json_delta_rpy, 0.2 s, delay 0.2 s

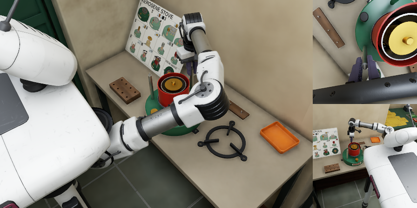R 729 155 986, 0 0 -100, -98 22 0, 14. Base. Camera 152 -546 1773, 34 59 -73, 82 -56 -8

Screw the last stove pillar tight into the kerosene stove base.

{"arm": {"position": {"x": 0.0, "y": 0.3, "z": -0.1}, "rotation": {"roll": 0.0, "pitch": 0.0, "yaw": 16.1}, "grip": 0.26}}
